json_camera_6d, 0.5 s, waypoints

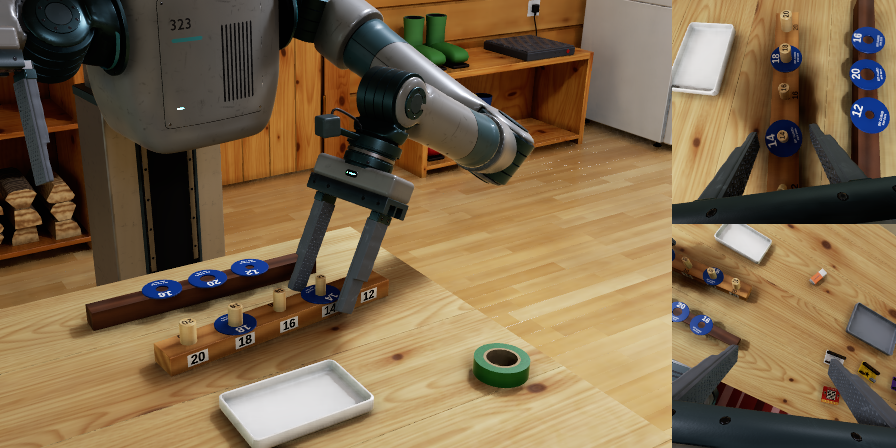R -380 -47 928, 21 98 2, -64 15 -75, 128. L -18 85 1076, -34 94 2, -73 -28 63, 72. Camera 534, 1 -92 -40
{"right": {"position": [-0.380, -0.047, 0.928], "rotation": [0.738, -0.148, -0.658, -0.640, 0.154, -0.753], "gripper": 0.128}, "left": {"position": [-0.018, 0.085, 1.076], "rotation": [-0.598, -0.196, -0.777, -0.726, -0.277, 0.629], "gripper": 0.072}}

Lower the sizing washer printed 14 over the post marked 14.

{"right": {"position": [-0.379, -0.047, 0.928], "rotation": [0.738, -0.149, -0.658, -0.640, 0.153, -0.753], "gripper": 0.128}, "left": {"position": [-0.012, 0.029, 1.057], "rotation": [-0.599, -0.196, -0.776, -0.725, -0.278, 0.630], "gripper": 0.072}}
